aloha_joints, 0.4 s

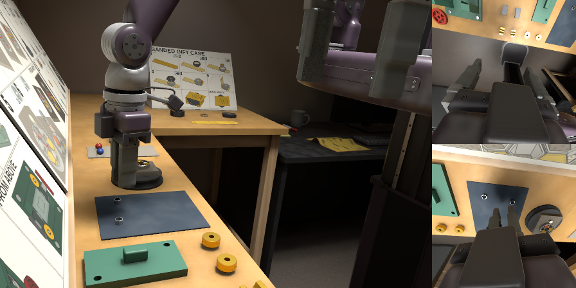R joints -12 59 19 71 -1 31 -5, 519 -96 65, -1 -1 -100, 30 -95 0, 18. L joints 4 4 21 119 0 36 -4, 357 210 287, 0 0 -100, 0 -100 0, 94. Torso joints 879. Base. Camera 600 475 304, -39 -88 -28, -92 37 10
[0.070, 0.067, 0.366, 2.082, -0.001, 0.626, -0.069, 1.00, -0.201, 1.033, 0.323, 1.245, -0.010, 0.547, -0.095, 0.20, 0.879, 0.000, 0.000, 0.000]

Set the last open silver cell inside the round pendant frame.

[0.069, 0.066, 0.366, 2.083, 0.000, 0.627, -0.069, 1.00, -0.298, 1.205, 0.254, 1.058, 0.000, 0.625, -0.153, 0.20, 0.879, 0.000, 0.000, 0.000]
